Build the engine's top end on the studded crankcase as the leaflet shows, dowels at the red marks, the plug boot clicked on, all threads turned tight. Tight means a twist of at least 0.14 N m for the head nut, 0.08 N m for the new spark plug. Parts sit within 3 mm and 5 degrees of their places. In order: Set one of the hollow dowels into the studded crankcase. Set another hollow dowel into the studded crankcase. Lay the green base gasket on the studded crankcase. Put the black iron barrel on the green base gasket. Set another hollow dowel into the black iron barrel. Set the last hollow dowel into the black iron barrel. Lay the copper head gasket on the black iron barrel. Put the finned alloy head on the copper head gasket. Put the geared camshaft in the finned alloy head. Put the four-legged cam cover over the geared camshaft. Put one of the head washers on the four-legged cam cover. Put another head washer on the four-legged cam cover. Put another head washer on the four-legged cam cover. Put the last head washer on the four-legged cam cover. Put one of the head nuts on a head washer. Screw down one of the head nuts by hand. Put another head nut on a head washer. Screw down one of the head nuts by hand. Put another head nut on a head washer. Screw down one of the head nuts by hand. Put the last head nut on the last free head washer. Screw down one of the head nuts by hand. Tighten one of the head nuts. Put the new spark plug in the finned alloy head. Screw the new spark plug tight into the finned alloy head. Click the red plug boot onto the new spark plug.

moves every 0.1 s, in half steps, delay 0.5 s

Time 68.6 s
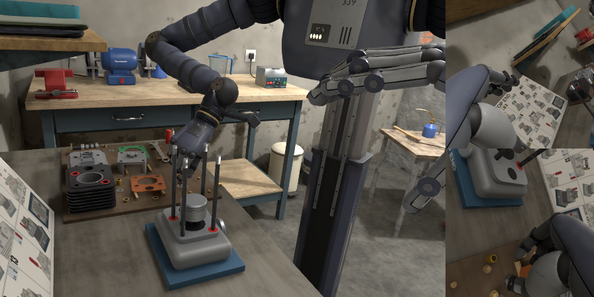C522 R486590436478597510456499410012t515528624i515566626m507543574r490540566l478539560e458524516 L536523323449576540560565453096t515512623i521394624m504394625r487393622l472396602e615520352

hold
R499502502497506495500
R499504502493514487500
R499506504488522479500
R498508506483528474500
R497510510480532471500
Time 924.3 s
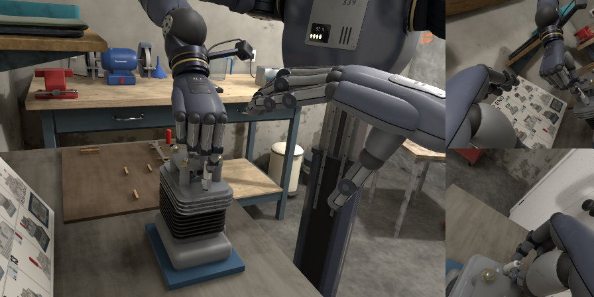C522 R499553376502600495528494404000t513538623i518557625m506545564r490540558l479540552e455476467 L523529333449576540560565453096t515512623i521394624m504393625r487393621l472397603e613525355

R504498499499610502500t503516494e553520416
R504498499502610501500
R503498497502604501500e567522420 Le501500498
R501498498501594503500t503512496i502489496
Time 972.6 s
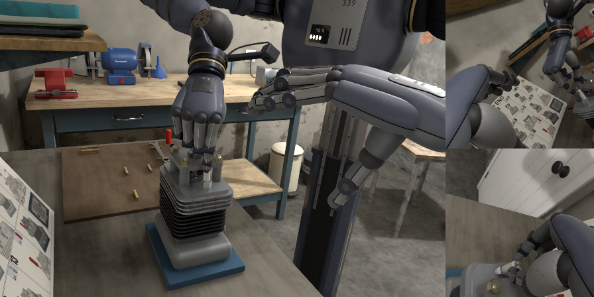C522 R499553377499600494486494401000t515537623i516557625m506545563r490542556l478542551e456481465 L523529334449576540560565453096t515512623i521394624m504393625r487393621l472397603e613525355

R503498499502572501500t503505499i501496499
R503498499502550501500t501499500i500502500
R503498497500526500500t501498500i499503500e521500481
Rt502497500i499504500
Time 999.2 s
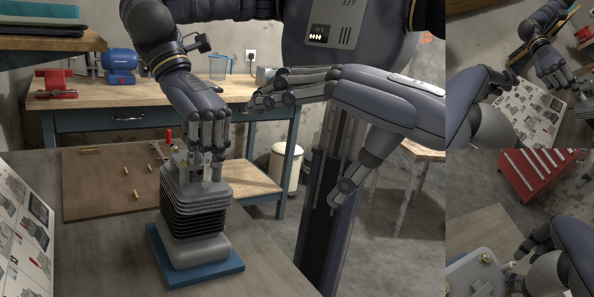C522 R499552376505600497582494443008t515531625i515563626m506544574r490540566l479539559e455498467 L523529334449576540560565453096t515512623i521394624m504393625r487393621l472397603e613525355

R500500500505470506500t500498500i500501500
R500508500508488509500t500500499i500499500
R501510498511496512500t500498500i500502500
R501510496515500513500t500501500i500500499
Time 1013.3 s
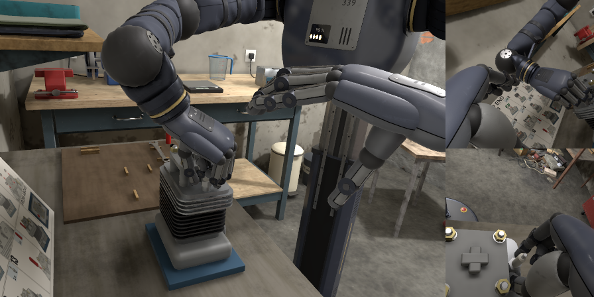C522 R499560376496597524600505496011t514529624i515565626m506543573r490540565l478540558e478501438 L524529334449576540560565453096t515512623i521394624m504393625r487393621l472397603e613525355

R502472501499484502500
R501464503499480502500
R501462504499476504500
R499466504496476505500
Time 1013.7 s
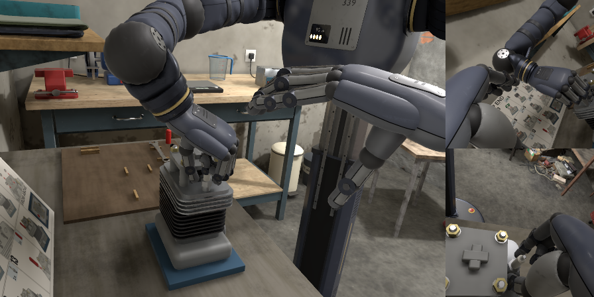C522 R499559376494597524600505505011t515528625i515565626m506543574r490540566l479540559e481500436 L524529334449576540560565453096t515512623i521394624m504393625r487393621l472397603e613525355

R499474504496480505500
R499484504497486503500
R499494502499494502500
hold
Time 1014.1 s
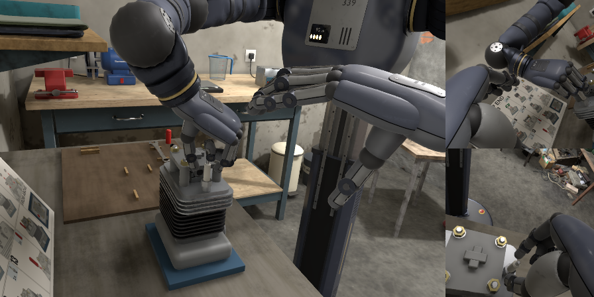C522 R499553376490597522598506519012t515527625i515565626m506543574r490540566l479539560e482497434 L524529334449576540560565453096t515512623i521394624m504393625r487393621l472397603e613525355

hold
Ri500501500
Rt500496501i500506501
Rt499484502i499519502
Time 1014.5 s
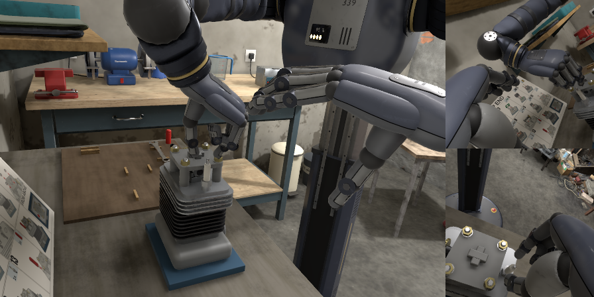C522 R499548376484597518595510531012t515527625i515565626m506543574r490540566l479539560e483493434 L524529334449576540560565453096t515512623i521394624m504393625r487393621l472397603e613525355

Rt500471501i500529500
Rt500467497i500530497
Rt501476496i501522496
hold
hold
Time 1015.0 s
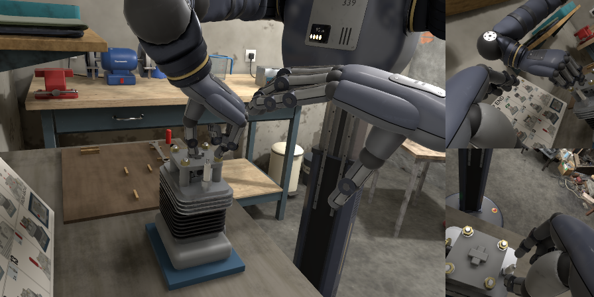C522 R499548376484597518594510531013t515527625i515567626m506543574r490540566l479539560e483493434 L524529334449576540560565453096t515512623i521394624m504393625r487393621l472397603e613525355

hold
Rt500509501i500496501
Rt500515501i500488502
Rt500516497i500489501
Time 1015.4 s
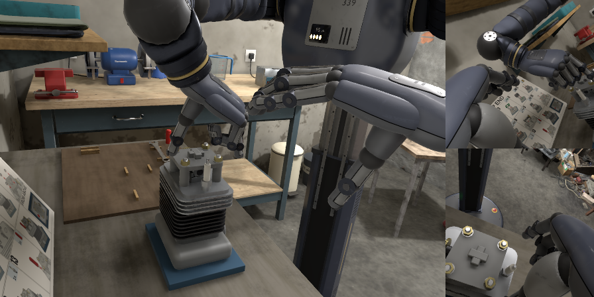C522 R499548376484597518595510531068t515491624i515604624m506543574r490540566l479539560e483493434 L524529334449576540560565453096t515512623i521394624m504393625r487393621l472397603e613525355

Rt500513491i500486495
Rt501513483i500488489
Rt500509486i500487483
Rt500511491i501489487
Rt500511497i501490493
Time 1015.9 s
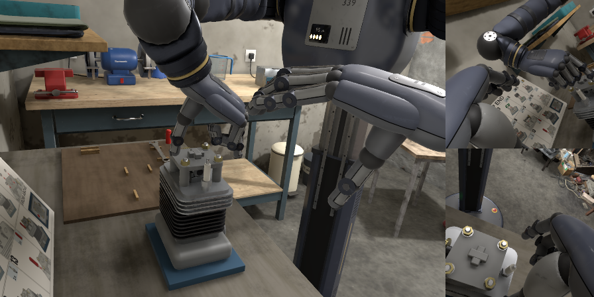C522 R499548376484597518595510531060t516497624i515600625m506543574r490540566l479539560e483493434 L524529334449576540560565453096t515512623i521394624m504393625r487393621l472397603e613525355

Rt501510499i501490499
Rt501502500i501495500
Ri500495500
Rt500498500i500497500
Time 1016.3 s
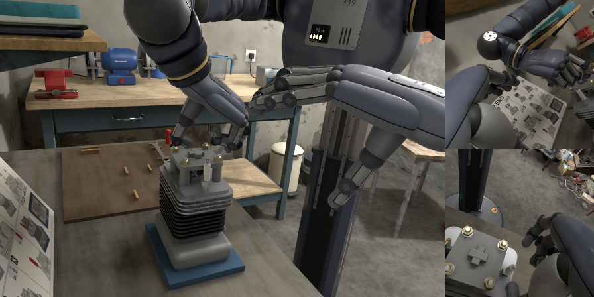C522 R499548376484597518595510531033t517515609i515581614m506543574r490540566l479539560e483493434 L524529334449576540560565453096t515512623i521394624m504393625r487393621l472397603e613525355

Rt500502500
Rt500502500
Rt500504498i501496498m500500499r500500499l500500499
Rt500502500i500500499m500500501r499500500l501500500
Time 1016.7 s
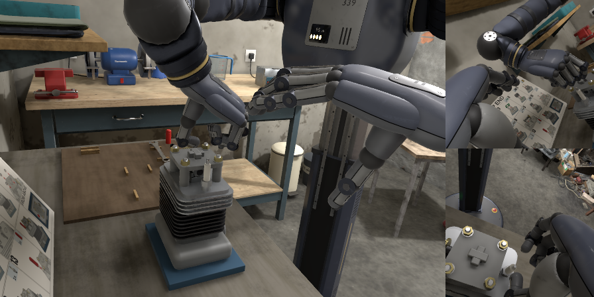C522 R499548376484597518595510531017t517525607i517569608m506543574r490540566l479539560e483493434 L524529334449576540560565453096t515512623i521394624m504393625r487393621l472397603e613525355

Rt500503499i500497499m500500499r500500499l500500499
Rt500500501i499502501m500500501r500500501l500500501
hold
hold
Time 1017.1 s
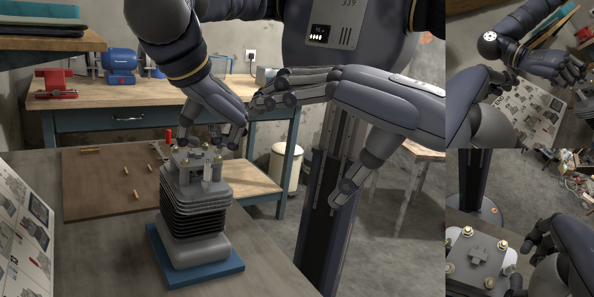C522 R499548376484597518595510531015t517525607i517566608m506543574r490540566l479539560e483493434 L524529334449576540560565453096t515512623i521394624m504393625r487393621l472397603e613525355

R500514500501500503500
R500530500r500500499
R500538500503500503500
R500538500
R500538500503498503500e519514491
R500538500e519512491
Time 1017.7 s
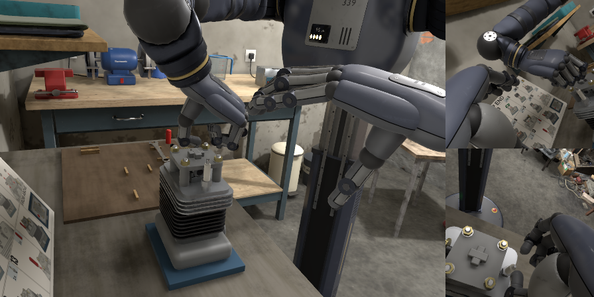C522 R499548376484597518595510531012t517527607i517566608m506543574r490540567l478539560e483493434 L524529334449576540560565453096t515512623i521394624m504393625r487393621l472397603e613525355

R502532501e513514493
R499526502e508514496
R500522500e508508496
R500518500500500500500e508508496
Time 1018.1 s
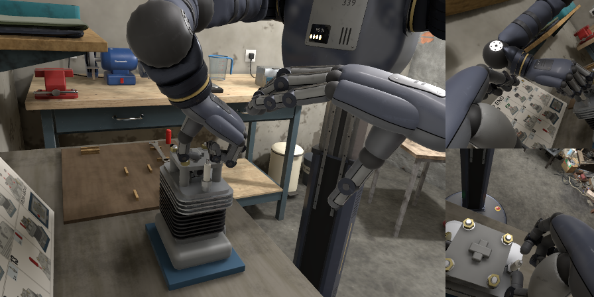C522 R499555376482596520594511531013t517527607i517567608m506543575r490540566l478539560e486497432 L524529334449576540560565453096t515512623i521394624m504393625r487393621l472397603e613525355

R500510500
hold
hold
R499500502500502500500t500501500i500499500
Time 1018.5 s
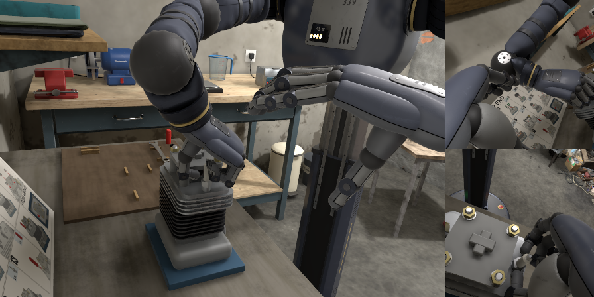C522 R499562376481596521594512532013t517527607i517567608m506543575r490540566l478539560e489500431 L524529333449576540560565453096t515512623i521394624m504393625r487393621l472397603e613525355

R497500501500504500500t500504500i500496500
Rt501505500i501495500
Rt500504500i500495500
Ri500499500
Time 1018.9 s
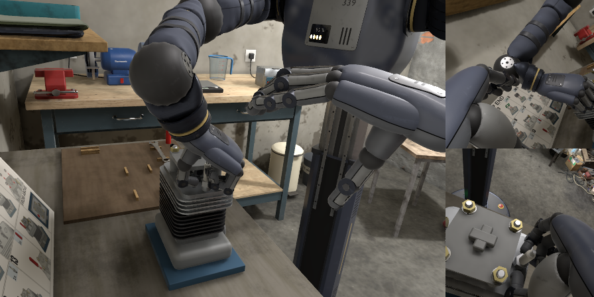C522 R499565376481596521594512532013t517527607i517567608m506543575r490540566l478539560e490501430 L524529333449576540560565453096t515512623i521394624m504393625r487393621l472397603e613525355

Rt500501500i500501500
Rt500502500
Rt500503500
Rt500503500
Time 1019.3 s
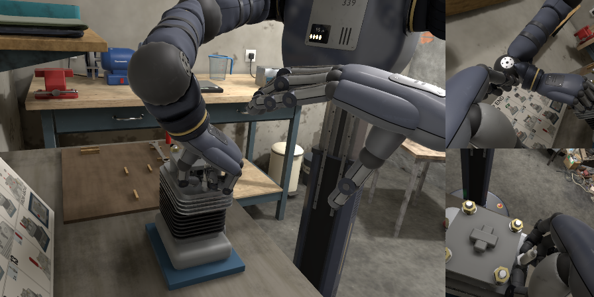C522 R498565376481596521594512531008t517530607i518564608m506543575r490540566l478539560e490501431 L524529334449576540560565453096t515512623i521394624m504393625r487393621l472397603e613525355

Rt500503500
Rt501505496i501492496m500500498r500500499l501500498
Rt502512492i503485492m500500497r500500497l501500497
R502500501t503518488i504481489m500500497
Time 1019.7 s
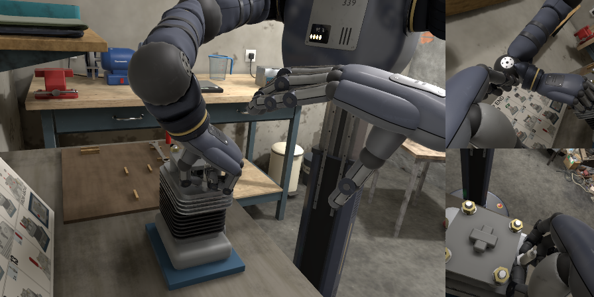C522 R498565376481596521594512531006t517533607i518564608m506543575r490540566l478539560e489501431 L524529334449576540560565453096t515512623i521394624m504393625r487393621l472397603e613525355

R500498500500504500500t502517489m500500497r500500497l501500497
R499498496500522500500t502518489m500500497r500500497
R500500494499538502500m500500497l501501497
R500500494499528502500i504482489m500500497r500500497
Rm500500497l500500498
R500500492m500500497r500501497l500500498
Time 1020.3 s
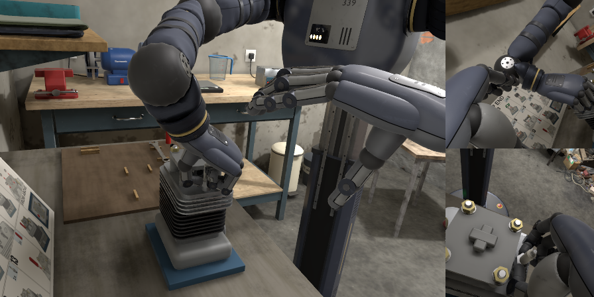C522 R499565376481596522595512530002t518536606i518562607m506543572r490540563l479539557e490501431 L524529333449576540560565453096t515512623i521394624m504393625r487393621l472397603e613525355

hold
Rm500500497
Rt502514492i503486493m500500498l500501499
Rt500505498i501495498m500500501l500501500
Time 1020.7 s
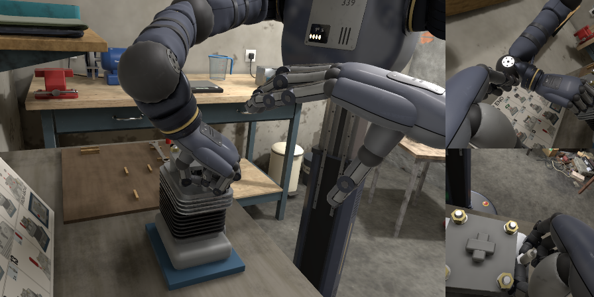C522 R499565377486596525598512513002t517536606i518562607m506543568r490540560l480540554e486502433 L523529334449576540560564453096t515512623i521394624m504393625r487393621l472397603e613525355

Rt500499500i500501500r500500501l500500501
Rt499497501i499502500l500499501
Rt499497500i499504500
Rt499497501
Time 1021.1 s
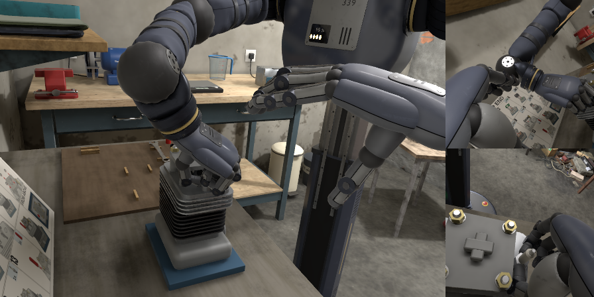C522 R499565376486596525599511513002t518536606i518562607m506543565r491541558l479540552e486502433 L524529334449576540560565453096t515512623i521394624m504393625r487393621l472397603e613525355

Rt500497501i500501500
Rt500497500m500500504r500500502l500500503
Rt500497500m500500506r500498503
Rt500498499m500500506r500499506l501499503
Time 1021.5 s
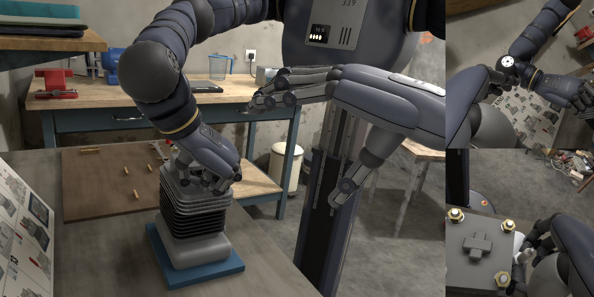C522 R499565376485596525599512512005t518534607i518564608m506543566r491541558l479540553e486502433 L524529334449576540560565453096t515512623i521394624m504393625r487393621l472397603e613525355

Rm500500504l501499503
Rt500499499i499501500m500500503l500500502
Rl500500502
Rr499501501
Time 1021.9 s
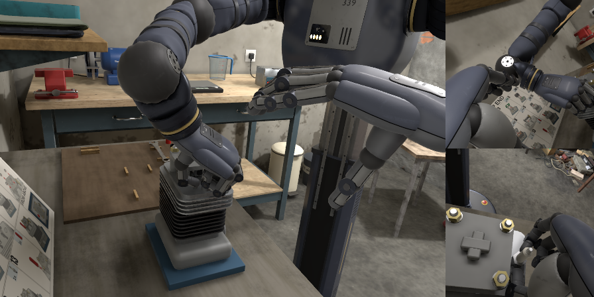C522 R499565375485596525599512512009t518530607i518566608m506543567r491541559l478539554e486502433 L524529333449576540560565453096t515512623i521394624m504393625r487393621l472397603e613525355

Rl500500501
hold
R499500502500496500500
R501500503500492500500
R501500503500488500500
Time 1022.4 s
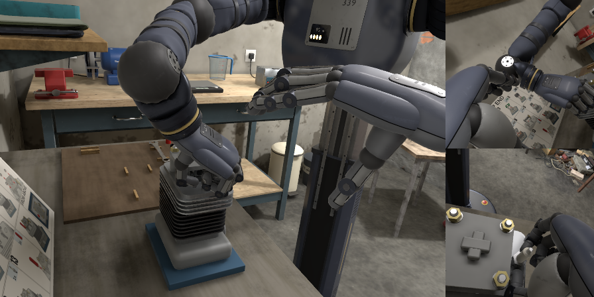C522 R499565375485596525599512512012t518528606i517566608m506543574r490540565l479538559e486502433 L524529334449576540560565453096t515512623i521394624m504393625r487393621l472397603e613525355

R501498503500488500500
R501498504500488500500
R501500504500488500500
R501500503500488500500
R501500503500490500500t500504500i501496500
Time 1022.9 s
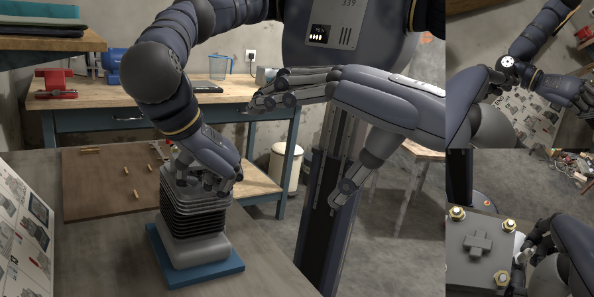C522 R499565376484596524598512516012t518528606i517566608m506543574r490540566l478539559e487502433 L524529334449576540560565453096t515512623i521394624m504393625r487393621l472397603e613525355

Rt500505500i501495500
R500498500500498500500
Ri500495500
Ri499500500
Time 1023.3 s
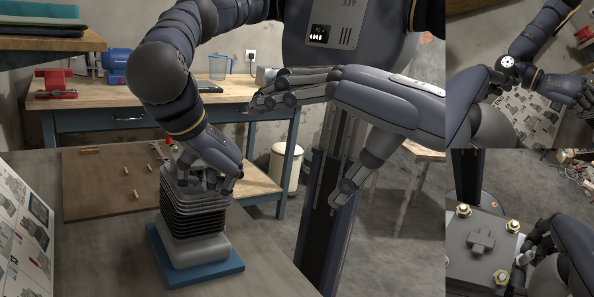C522 R499565376482596523596512524012t518528606i517566608m506543574r490540566l478539559e488502432 L524529334449576540560565453096t515512623i521394624m504393625r487393621l472397603e613525355

Rt500500499i500497498
Rt501508495i502490494m500500498r500500498l501501498
Rt502516491i504483490m500500497r500500497
R500500500500504500500t502517490i504482489m500500497l501501497
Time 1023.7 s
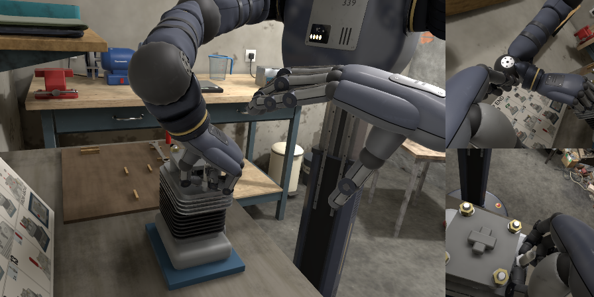C522 R499565376481596522595512529006t518532606i518562608m506543574r490540566l478539559e489502431 L524529334449576540560565453096t515512623i521394624m504393625r487393621l472397603e613525355

R499500497500522500500t502518490i504481489m500500497r500500497
R498500493500536500500m500500497r500500497l500500498
R498500493500528500500m500500497l500500498
Rm500500497r500500497l500500498
hold
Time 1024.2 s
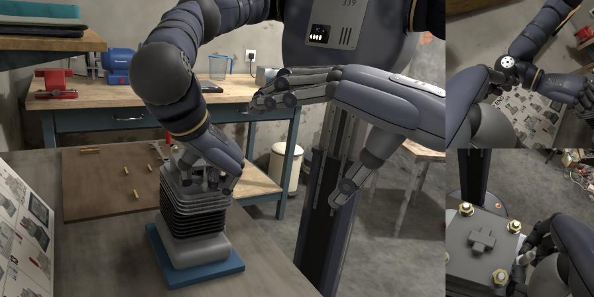C522 R499565376481596522595512528003t518534605i518560607m507543572r490540564l479540557e489502431 L524529334449576540560565453096t515512623i521394624m504393625r487393621l472397603e613525355

Rm500500497r500501497l500501498
Rt502514493i502485492
Rt501505498i501494498m500500501r500500501l501500500
Rt499499500i498501500l500499501
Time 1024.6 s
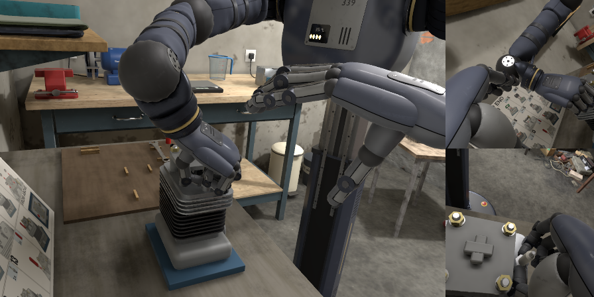C522 R499565376486596525599511512003t517534606i519560608m507543569r490540561l479540555e486503433 L524529334449576540560565453096t515512623i521394624m504393625r487393621l472397603e613525355

Rt499497501i496503500
Rt499496500i499504499l500500501
Rt499496500i499504500
hold
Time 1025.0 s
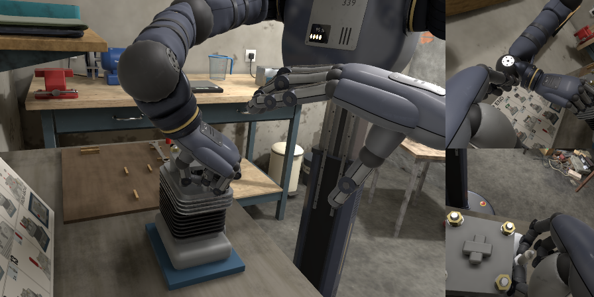C522 R499565376486596525599511511002t517534606i521560608m507543565r490541558l478541552e485503434 L524529334449576540560565453096t515512623i521394624m504393625r487393621l472397603e613525355

R500500500t500499500m500500503r500500502l501499502
Rt501499500i499501500m500500505r500499503l501498503
Rm500500505
Rm500500504r500500502l500500502
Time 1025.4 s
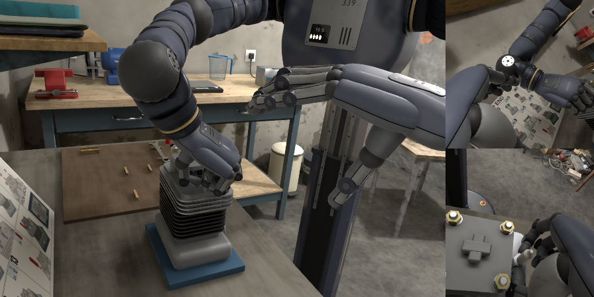C522 R499565376486596525599512510008t517530606i519563608m507543567r490540560l478540554e485503433 L524529334449576540560565453096t515512623i521394624m504393625r487393621l472397603e613525355

Rr500500502l500500502
Rr500500502
Rr500500502
R499498502500496500500l500501501
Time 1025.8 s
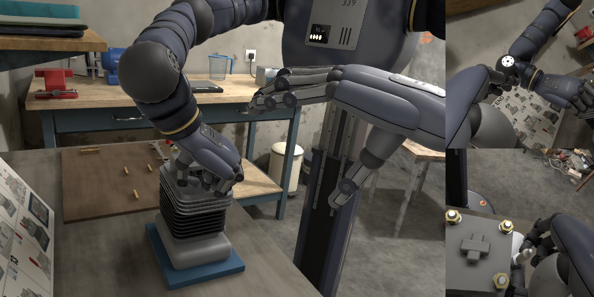C522 R499565375486596525599512510011t517528606i518566608m507543571r490540562l479539556e486503433 L524529334449576540560565453096t515512623i521394624m504393625r487393621l472397603e613525355

R499494504500490500500r500501501
R501494504500486500500
R501492504500486500500
R501486504500488500500e501486498
R501478503498490499500e494480500
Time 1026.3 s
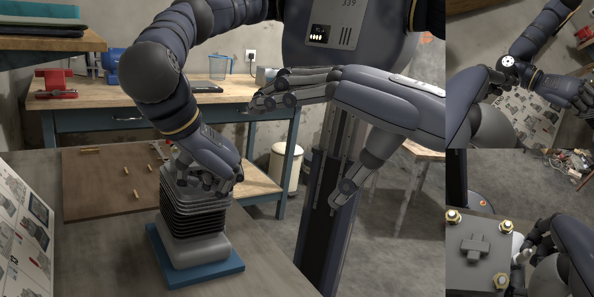C522 R499565375486596525599512510012t517528606i518566608m507543574r490539564l479538558e486503433 L524529333449576540560565453096t515512623i521394624m504393625r487393621l472397603e613525355

R499466502498496499500
R499456502496502499500
R497450501492512493500
R497450501487518489500
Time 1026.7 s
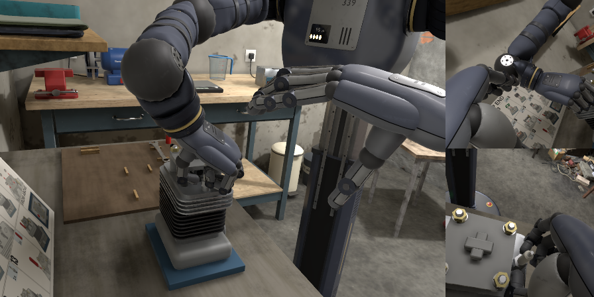C522 R499564376484596524597512519012t517528606i518566608m507543574r490540566l479539559e487502433 L524529334449576540560565453096t515512623i521394624m504393625r487393621l472397603e613525355

R497456501486518491500
R499466502488516492500
R502480501
hold
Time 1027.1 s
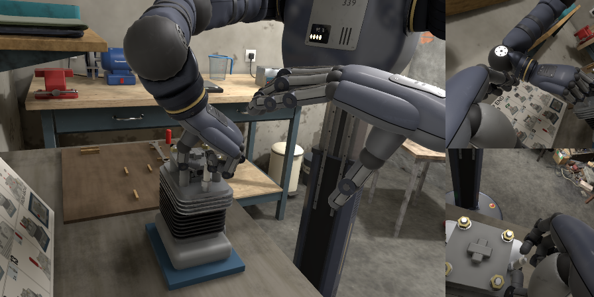C522 R499557376483596521597512522012t517528606i518566608m507543574r490540566l479539559e483497434 L524529334449576540560565453096t515512623i521394624m504393625r487393621l472397603e613525355

hold
hold
hold
hold
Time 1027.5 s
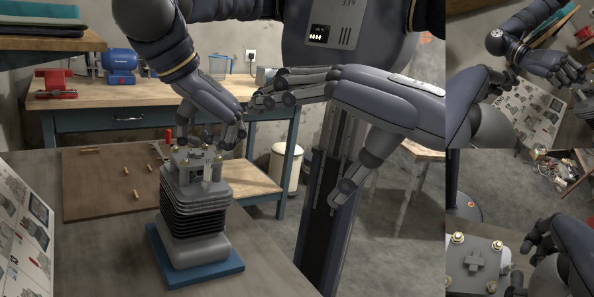C522 R499548376491599514599508510012t517528606i518566608m507543574r490540566l479539559e473495441 L523529334449576540560565453096t515512623i521394624m504393625r487393621l472397603e613525355

hold
R497502501
hold
hold
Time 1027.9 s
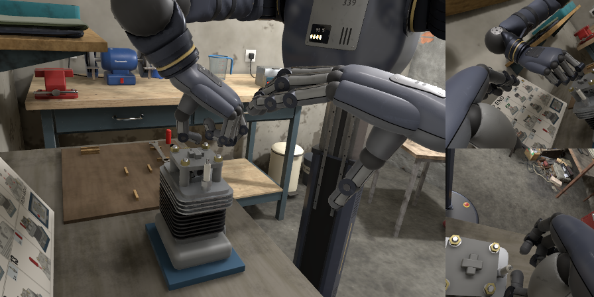C522 R499547376493599513599506508012t517528606i518566608m507543574r490540566l479539559e473495442 L524529333449576540560565453096t515512623i521394624m504393625r487393621l472397603e613525355

hold
Rt500499502i499502502
Rt501493509i498509510
Rt500480517i497524517
